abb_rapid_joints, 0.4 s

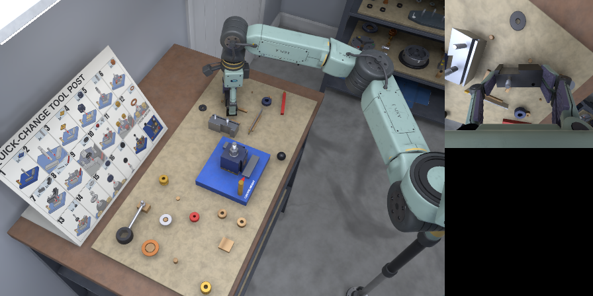R joints 59 98 -83 79 -84 98 -13, 789 -192 43, 1 0 -100, 55 -83 1, 80. Torso joints 584. Base. Camera 421 551 906, 28 -53 -80, -87 -48 1
MoveAbsJ [58.5,97.7,-83.4,78.5,-84.0,97.6,-12.7], vmax, fine, tool0;
g_MoveTo 79.7;
Set_torso [584.2];
Set_base [0.0,0.0,0.0];

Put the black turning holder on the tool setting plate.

MoveAbsJ [57.7,101.0,-81.3,76.1,-81.6,100.7,-13.4], vmax, fine, tool0;
g_MoveTo 71.2;
